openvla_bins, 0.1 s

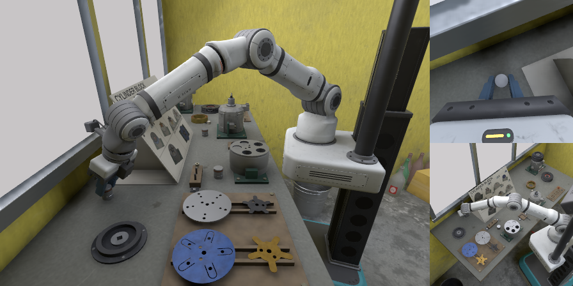R -289 116 590, -46 73 50, 32 -39 86, 30. Base. Camera 369, -1 -92 -40

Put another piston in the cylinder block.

128 128 128 128 128 128 42 128 128 128
